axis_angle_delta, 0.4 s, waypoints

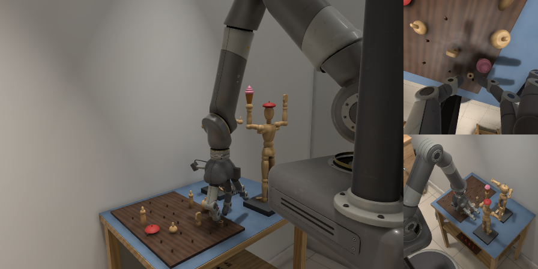R 439 131 56, 0 0 -100, 58 -82 0, 30, tips 0 -28 176, 30 123 159, 0 25 178, -30 121 160. Camera -278 472 454, 91 -36 -19, -37 -93 -3

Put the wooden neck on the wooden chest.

position: 0.0 0.0 -2.0; rotation: 0.30 -0.90 -0.32 0.1; gripper: 2.6; thumb: 0.0 0.1 0.0; index: 0.0 0.3 -0.3; middle: 0.0 -0.1 0.0; ring: 0.0 0.4 -0.3
